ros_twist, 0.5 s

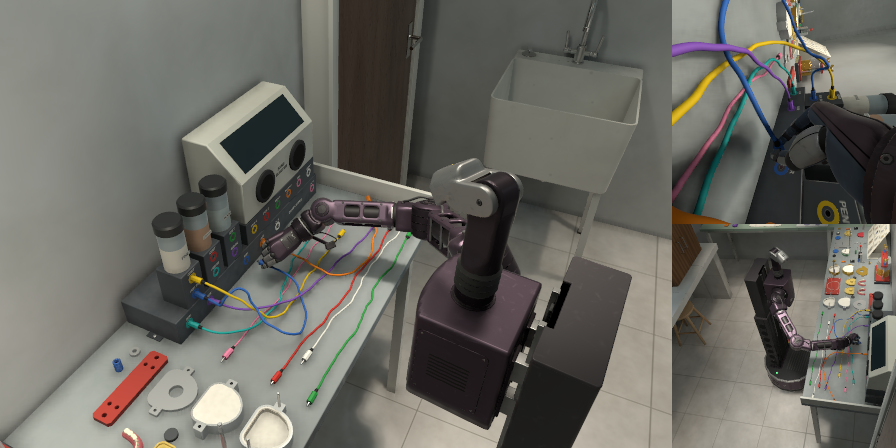R 615 -185 49, 63 15 -76, -4 99 16, 2, tips 13 29 104, 13 50 106, 6 38 52, -9 36 47, -18 35 43. Base. Camera -82 630 1012, 41 -67 -62, -85 -52 0

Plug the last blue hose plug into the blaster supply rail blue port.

twist: {linear: {x: 0.036, y: 0.004, z: -0.016}, angular: {x: 0.02, y: 0.00, z: 0.09}}
gripper: {position: 0.000}
thumb: {thumb_x: 0.000, thumb_y: 0.000, thumb_z: 0.000}
index: {index_x: 0.000, index_y: 0.000, index_z: 0.000}
middle: {middle_x: 0.000, middle_y: 0.000, middle_z: 0.000}
ring: {ring_x: 0.000, ring_y: 0.000, ring_z: 0.000}
little: {little_x: 0.000, little_y: 0.000, little_z: 0.000}
cmd_vel: {linear: {x: 0.000, y: 0.000}, angular: {z: 0.000}}
